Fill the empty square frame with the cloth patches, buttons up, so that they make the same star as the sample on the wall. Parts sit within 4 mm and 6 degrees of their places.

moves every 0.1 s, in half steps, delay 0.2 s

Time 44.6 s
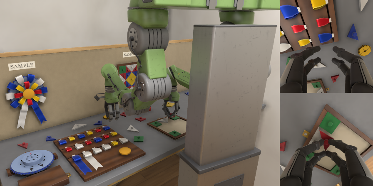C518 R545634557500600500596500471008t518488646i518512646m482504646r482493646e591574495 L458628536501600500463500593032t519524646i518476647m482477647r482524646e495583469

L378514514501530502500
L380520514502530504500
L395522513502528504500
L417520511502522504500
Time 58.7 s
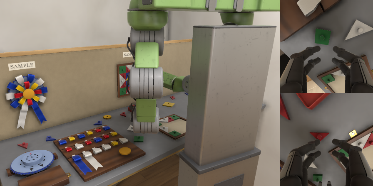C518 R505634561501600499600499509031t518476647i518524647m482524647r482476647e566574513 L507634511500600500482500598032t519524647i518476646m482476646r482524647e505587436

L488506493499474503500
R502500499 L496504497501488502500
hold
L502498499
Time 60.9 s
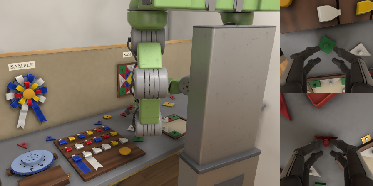C518 R501642562500600500599500510016t518484647i518516647m482517647r482484647e563575515 L502636509500600500453500588032t519524647i518476646m482476646r482524647e507589433

Rt500501500i500497500m500495500r500506500
Rt500499500i500500499m500495500r500506500
Rm500495500r500506499
Rm500495500
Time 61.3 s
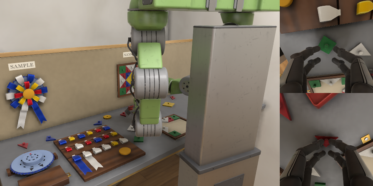C518 R502642562500600500599500510011t518487647i518514647m482511647r482491647e563575515 L502636509500600500453500588032t519524647i518476646m482476646r482524647e507589433

Rt500502499i500498499m500499499r500502499
Rt500507497i500491497m500493496r500507496
Rt500511495i500485494m500487493r500514493
Rt500512495i500483493m500484492r500516492
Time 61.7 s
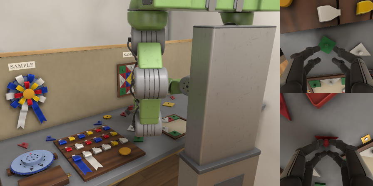C518 R502642562500600500599500510011t518487647i518514646m482508647r482494647e563576515 L502636509500600500453500588032t519524647i518476646m482476646r482524647e507589433

hold
hold
R501488497
R504478498
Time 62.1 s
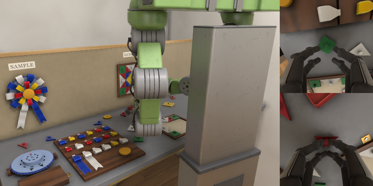C518 R502642562500600500599500510008t518488646i518512646m482507646r482496646e563576515 L502636509500600500453500588032t519524647i518476646m482476646r482524647e507589433

R516466492
R533460486500502500500
R559468474499508498500 L504498498
R581478465499510498500
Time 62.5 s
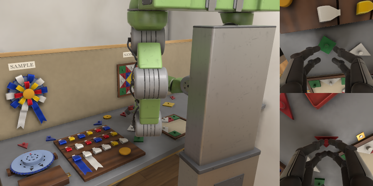C518 R504637561499600500599501510008t518488646i518512646m482507646r482496646e564575514 L501636509500600500453500588032t519524647i518476646m482476646r482524647e507589433

R595490458499510498500
R599498457499512498500
R588504462499510498500
R569506469497508499500
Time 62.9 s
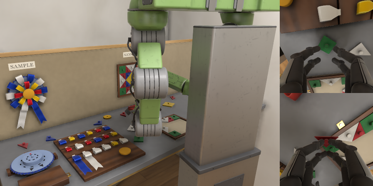C518 R521633553499600500600501503008t518488646i518512646m482507646r482496646e577577505 L502636509500600500453500588032t519524647i518476646m482476646r482524647e507589433

R544506481
R522504490499502498500
hold
hold
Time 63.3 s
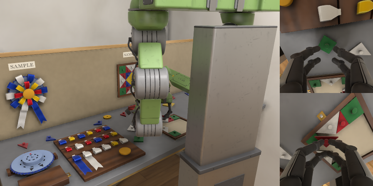C518 R534633548499600500600501498008t518488646i518512646m482507646r482496646e589578495 L502636509500600500453500588032t519524647i518476646m482476646r482524647e507589433

hold
R502500499
hold
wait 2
R499510498500506500500 L502514499t500495500i500505500m500504500r500494500
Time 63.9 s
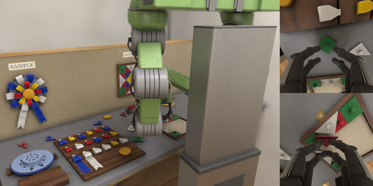C518 R534634548500600500600500497008t518488646i518512646m482507646r482496646e590578495 L502636509500600500453500588032t519524647i518476646m482476646r482524647e507589433

R497522499502510499500 L503528501
R499524498502508499500 L503528501t500495500i500505500m500504500r500494500
R499522498 L502520499t500495500i500505500m500504500r500494500
R501518497 Lt500495500i500505500m500504500r500494500
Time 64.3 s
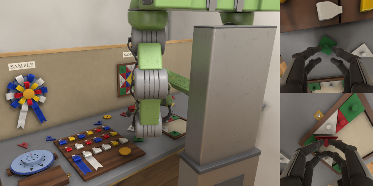C518 R534637548500600500600500493008t518488646i518512646m482507646r482496646e590579495 L502640509500600500453500588024t519520647i518480646m482479646r482519647e507590433

R502512499501500502500 L501502497t500495500i500505500m500504500r500494499
R496506502 L501500497t500495500i500505500m500504500r500494499
R495504503 Lt500495500i500505500m500504500r500494500
R495502503 Lt499500500i500501500m500504500
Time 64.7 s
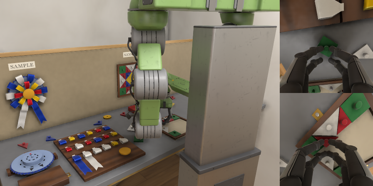C518 R534641548500600500600500492008t518488646i518512646m482507646r482496646e590581495 L502642509500600500453500588013t519514647i518485647m482484646r482513647e507590433

R494500501 Li500500499m500504500r500495500
Lm500504500r500495499
L502500499m500504501r500496500
Lm500504500
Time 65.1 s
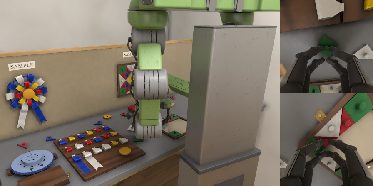C518 R532641548500600500600500492008t518488646i518512646m482507646r482496646e589581496 L502642509500600500453500588012t518514647i518486647m482488646r482507647e507590433

Li500499500m500505500
Lt500497499i500502499m500504498r500497498
Lt500493497i500509497m500510495r500490495
Lt500489495i500515494m500515492r500484491
Rt500510496i500483492 Lt500489495i500516493m500516492r500483491
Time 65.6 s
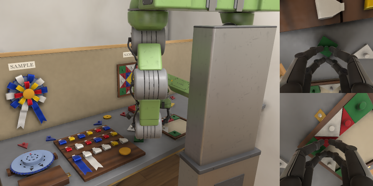C518 R532641548500600500600500492008t518488646i518512646m482507646r482496646e589581496 L502642509500600500453500588012t518513647i518485646m482492647r482505647e507590433

Li500515494
Lr500484492
Rt500508497i500487495m500489495r500511495
Rt500503499i500496498m500496498r500504498 L502492499
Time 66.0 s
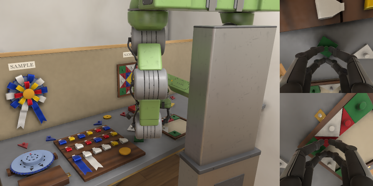C518 R532641548500600500600500492008t518488646i518512646m482507646r482496646e589581496 L502642509500600500453500588008t518511646i518487646m482493646r482504646e507590433

Rt500499500i500501500m500501500r500499500 L502486499
Rt500499500i500501500m500501500r500499500 L499482498
Rt500498500i500501500m500502500r500498500 L499480498
Rt500498500i500502500m500502500r500498500 L502476499
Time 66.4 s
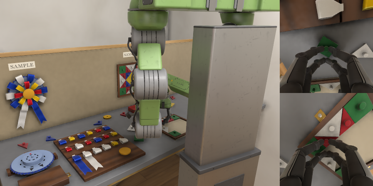C518 R532641548500600500600500492010t518487646i518514646m482508646r482495646e589581496 L502641509500600500453500588008t518511646i518487646m482493646r482503646e507590433

Rt500494500i500506500m500507500r500493500 L502472499498500501500
Rt500493500i500506500m500509500r500488500 L505470502
R500498500i500504500 L511472504500498500500
R502488499 L513474505500496500500
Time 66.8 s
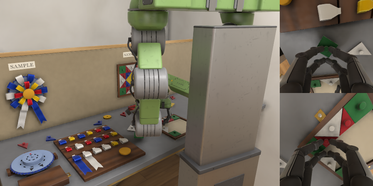C518 R532641548500600500600500492016t518484646i518516646m482511646r482492646e589581496 L502636509500600500453500588008t518511646i518487646m482493646r482503646e507589434

R504474503t500501500i500500501 L516478506500496500500
R511460510i500499500m500501500e499478503 L528484511500494500500e498500505
R523450520r500499500e501484502 L537490518500490500500e493498523
R542450537m500501501r500499501 L544494523500488500500
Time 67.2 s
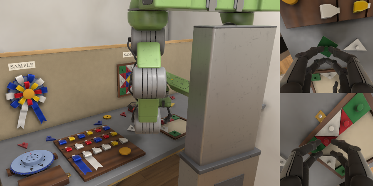C518 R532638549500600501600500492025t518479646i518520646m482518646r482482646e589580496 L505630510500600500451500587008t518511646i518487646m482493646r482503646e506587436

R557460550 L549496523500488500500
R567474556 L552498526500486500500
R572490556 L558500528499484498500
R572498552499504498500 L560500527499484498500
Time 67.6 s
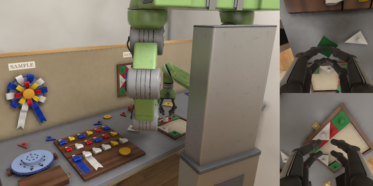C518 R541628557499600500600501492023t518480646i518519646m482520647r482480647e589577497 L514629515499600500444500583008t518511646i518487646m482493646r482503646e505587442

R570498548499514498500e504484513 L558502528502484499500
R568498545501542497500 L558504528502484499500
R567498543502570499500 L558502528502484499500
R566500539502586499500 L558502528500486500500
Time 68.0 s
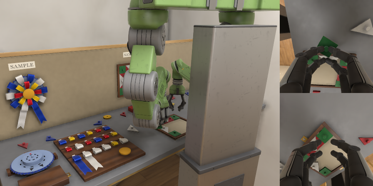C518 R556627568499600499599501488023t518480646i518519646m482520647r482480647e590574500 L527629521499600499434500575008t518511646i518487646m482493646r482503646e506589451

R566500539501594497500 L560504527499486498500
R567498539501596497500 L560504527501484497500
R570498535500596500500 L558502528502484499500
R573498531500594500500 L558504528502484499500
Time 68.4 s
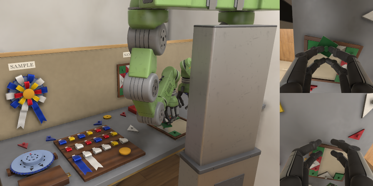C518 R571627578500600500574500433023t518480646i518519646m482520647r482480647e591575504 L540630528499600499426500567008t518511646i518487646m482493646r482503646e511590460

R577498527499594498500 L558504528502484499500
R580498523501596497500 L557504526502486499500
R583498520501596497500 L557504526501486497500
R587498514501594497500 L554504525499484498500
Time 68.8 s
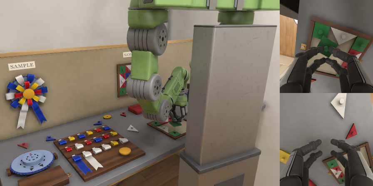C518 R587627585499600499511499401023t518480646i518519646m482520647r482480647e594577510 L553632534499600499418499557008t518511646i518487646m482493646r482503646e517590469

R588498508500592500500 L552502526500484500500
R589498501500576500500 L549502523502486499500
R590498494499554498500 L547502519502488499500
R590498488501528497500 L539502517502490499500
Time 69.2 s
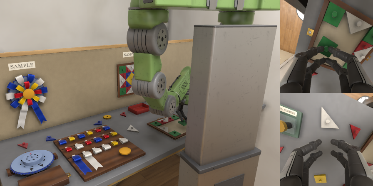C518 R607627589499600500442499418023t518480646i518519646m482520647r482480647e599579514 L565633540499600499412500547008t518511646i518487646m482493646r482503646e525587478

R589498482 L534502515502492499500
R586498476 L522502509501492497500
R584498473 L514500506
R573498472 L508500503502498499500
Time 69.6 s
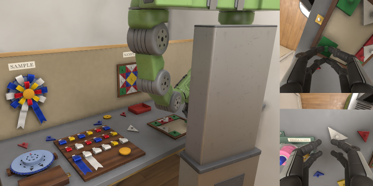C518 R627627587499600500423499436023t518480646i518519646m482520647r482480647e604579515 L574634545499600499408499540008t518511646i518487646m482493646r482503646e531585483

R559498476 L505500502502498499500
R537498484 L502500499
R517498490 Lt500491496i500516493
hold
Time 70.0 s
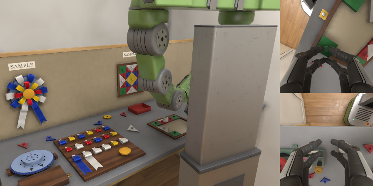C518 R643627582499600500424500435023t518480646i518519646m482520647r482480647e609579514 L577634546500600500407500538008t518511646i518487646m482493646r482503646e532584485

R501498497
hold
hold
hold
hold
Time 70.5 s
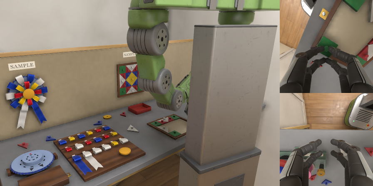C518 R646627581500600500424500435023t518480646i518519646m482520647r482480647e609578514 L577634546500600500407500537008t518512646i518488646m482493646r482503646e532584485

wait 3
R496496495 L497498495
hold
R496498497
hold
R499498498
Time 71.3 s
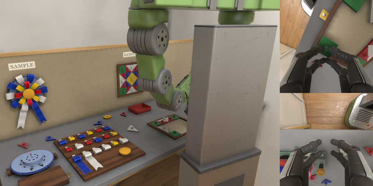C518 R645627581500600500424500435023t518480646i518519646m482520647r482480647e609578514 L577634546500600500407500537008t518512646i518488646m482493646r482503646e532584484

L497500499
L496506497
L496514497500498500500
L498520496
L498520496
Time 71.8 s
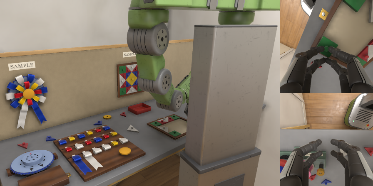C518 R645627581500600500424500435023t518480646i518519646m482520647r482480647e609578514 L577635546500600500407500537008t518512646i518488646m482493646r482503646e532584484

L498518496
L499514498
L501508497
L505502496
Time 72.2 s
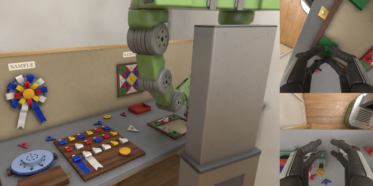C518 R645627581500600500424500435023t518480646i518519646m482520647r482480647e609578514 L576640546500600499407500537008t518512646i518488646m482493646r482503646e532585484

L505500497
L505500497
hold
hold
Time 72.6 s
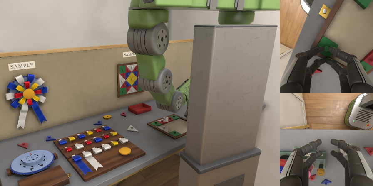C518 R645627581500600500424500435023t518480646i518519646m482520647r482480647e609578514 L578641546500600499407500537008t518512646i518488646m482493646r482503646e532585484

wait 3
Rt500496500i500505500m500504499r500496499 Lt500495498i500508497m500508496r500492496
Lt501500500i500501500m500501500r500499500
Rm500504500r500496500 Lt500501500i500499500m500499500r500501500
Lt500501500i500498500m500499500r500502500
Lt500502500i500498500m500498500
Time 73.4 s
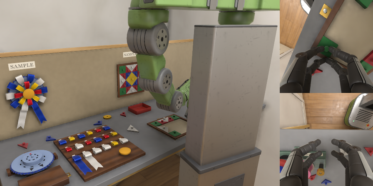C518 R645627581500600500424500435029t518477646i518522646m482522646r482478646e609578514 L578641546500600499407500537009t518513646i518487646m482492646r482504646e532585484

Lt500502500i500497500m500498500r500502500
Lt500508500i500492500m500489500r500513500
Lt500510500i500490500m500487500r500517500
Lt500507500i500493500m500489500r500515500
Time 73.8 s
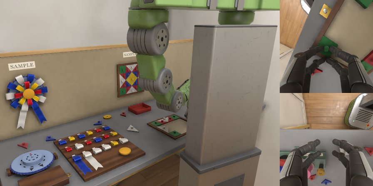C518 R645627581500600500424500435032t518476646i518524646m482524647r482476647e609578514 L578641546500600499407500537016t518516646i518484646m482489647r482507646e532585484

hold
Lm500497500
hold
R496498497
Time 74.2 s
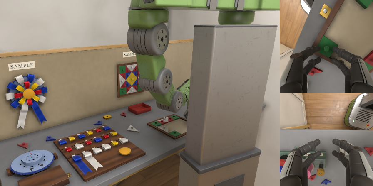C518 R645627581500600500424500435032t518476646i518524646m482524647r482476647e609578514 L578641546500600499407500537032t518524646i518476646m482477647r482523646e532585484

R490500498
R472504498
R450510498
R427516500 L498492496
R407522500 L496482497
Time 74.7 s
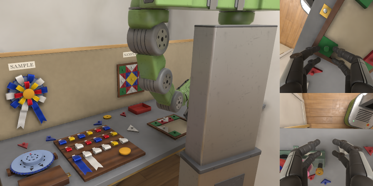C518 R643628581500600500424500435032t518476646i518524646m482524647r482476647e608579513 L578641546500600499407500537032t518524646i518476646m482476647r482524646e532585484

R405524501 L489468496
R418524500 L476456496
R442518499 L453454494500498500500
R466514499 L425458492501496502500
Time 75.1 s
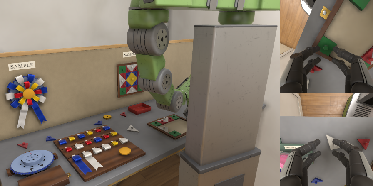C518 R624633582500600500424500435032t518476646i518524646m482524647r482476647e602583509 L577637546500600500407500537032t518524646i518476646m482476647r482524646e532585484

R484508499 L402470490501496502500
L387486488498496501500
L382500486498496501500
L380506487499496503500
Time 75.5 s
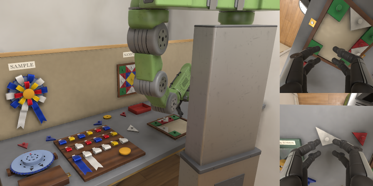C518 R616636582500600500424500435032t518476646i518524646m482524647r482476647e600585507 L562629545500600501406500535032t518524646i518476646m482476647r482524646e524587480

L381510488499496503500
L381512488501494502500
L381514488
L379516488499496503500
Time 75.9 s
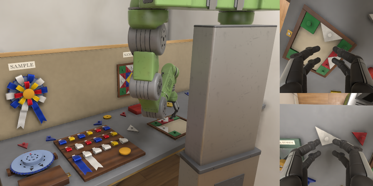C518 R616636582500600500424500435032t518476646i518524646m482524647r482476647e600585508 L536629542500600500405500532032t518524646i518476646m482476647r482524646e514589472

L380516487499496503500
R498498496 L383516488501496502500
L393514490501496502500
L411512490499496503500
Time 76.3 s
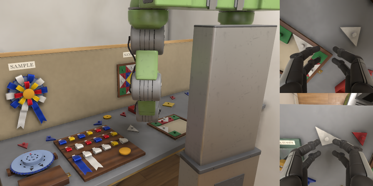C518 R616636582500600500424500435032t518476646i518524646m482524647r482476647e600585508 L511632541500600500404500529032t518524646i518476646m482476647r482524646e507591466

L436512491
L464508495501498502500
L486504498
hold
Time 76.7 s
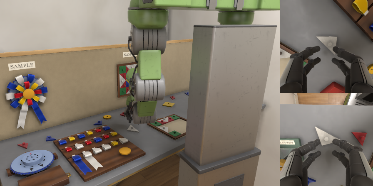C518 R616636582500600500424500435032t518476646i518524646m482524647r482476647e600585507 L492635539500600500404500526032t518524646i518476646m482476647r482524646e503591465

hold
hold
hold
hold
hold
